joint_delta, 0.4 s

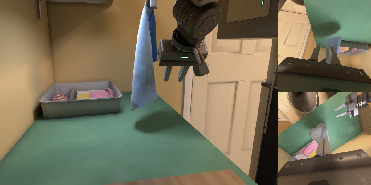R joints 131 16 -105 112 -58 31 -149, 449 -44 429, 4 20 -98, 29 94 20, 2. L joints 86 49 -105 122 -36 6 65, 426 123 209, -4 -69 -72, 100 -8 2, 30. Torso joints 786. Base. Camera 617 674 301, -16 -96 -24, -99 16 0

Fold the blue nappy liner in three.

R497500499502501495500499 L494489504484533524500497 T503 B500500500
